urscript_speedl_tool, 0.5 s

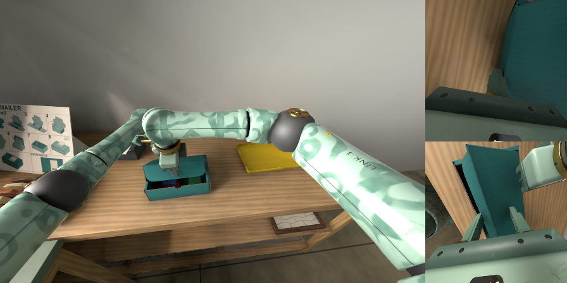R -128 379 335, -5 96 27, -11 -27 96, 58. L -166 455 448, 37 93 4, 10 0 -99, 0. Base. Head -10 39. Camera 517, 0 63 78, 100 0 0

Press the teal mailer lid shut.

speedl(in_tool([-0.003, -0.048, 0.049, -0.15, 0.00, -0.02]), a=5) # right
rq_move(120) # right
speedl(in_tool([0.000, 0.000, 0.000, 0.00, 0.00, 0.00]), a=5) # left
rq_move(254) # left
set_base([0.000, 0.000, 0.000])
set_head([0.00, 0.00])
